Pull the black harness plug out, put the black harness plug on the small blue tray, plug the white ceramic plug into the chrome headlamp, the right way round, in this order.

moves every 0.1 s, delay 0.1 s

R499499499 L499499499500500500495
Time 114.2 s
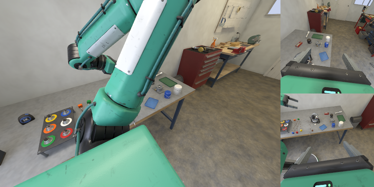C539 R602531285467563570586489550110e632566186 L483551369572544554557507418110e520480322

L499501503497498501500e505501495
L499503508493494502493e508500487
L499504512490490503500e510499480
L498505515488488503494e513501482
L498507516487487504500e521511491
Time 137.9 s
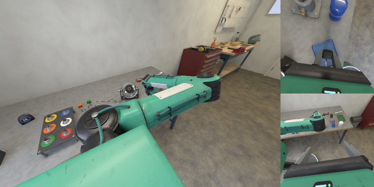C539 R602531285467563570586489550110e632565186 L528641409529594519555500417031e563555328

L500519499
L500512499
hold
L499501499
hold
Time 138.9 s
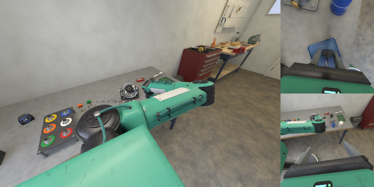C539 R602531285467563570586489550110e632565186 L528651409528594519555500417053e563562329

L499497499
L498491499
L497483498
L495475496500499500500
L492471495501498500500
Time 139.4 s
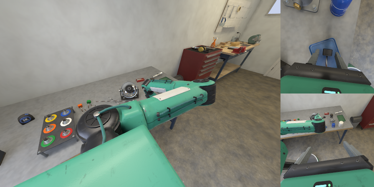C539 R602531285467563570586489550110e632565186 L528648408528594519555500417054e563560329

L482476494501493500500
L472483493502488499497
L467490492503485499500
L466494493504483499500
L466496493504483499500
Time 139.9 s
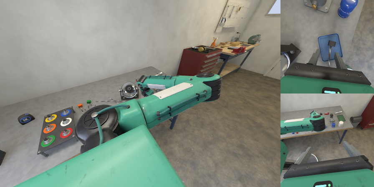C539 R602531285467563570586489550110e632565186 L517637405525593527568502427051e563553328

L466496492504483498496
L466495492504483497500
L466495492504484497500
L466496492505484497500
L466496492505484497500
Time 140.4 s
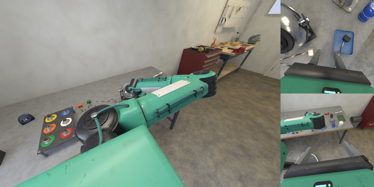C539 R602531285467563570586489550110e632565186 L498635401518589541588504453047e561552332

L466497493505484496500
L469500494505485496500
L478510499503490497500
L490518505502495499500
L497517506
